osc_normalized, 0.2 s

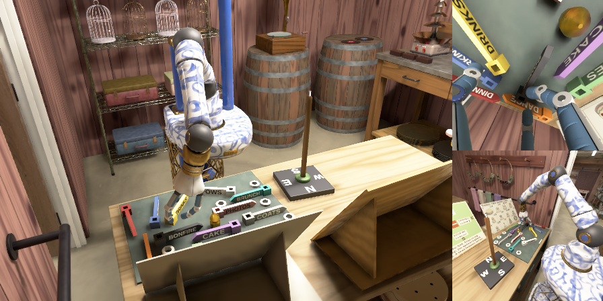R 537 -249 84, -5 -28 -96, 100 -8 -3, 66, tips 0 -77 147, 5 3 145, -35 20 147. Base. Camera 1335 -412 731, -82 32 -48, 38 92 -4

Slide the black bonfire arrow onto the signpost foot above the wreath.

[0.048, -0.181, -0.045, 0.022, -0.009, 0.207, 0.08, 0.000, 0.000, 0.000, 0.000, 0.000, 0.000, 0.000, 0.000, 0.000, 0.000, 0.000, 0.000]
